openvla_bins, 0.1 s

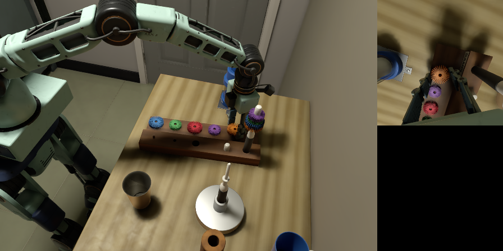R 161 4 990, -1 63 78, 35 73 -59, 53. Base. Camera 808, 1 -64 -77

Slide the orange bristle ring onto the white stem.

120 118 115 128 128 128 88 128 128 128
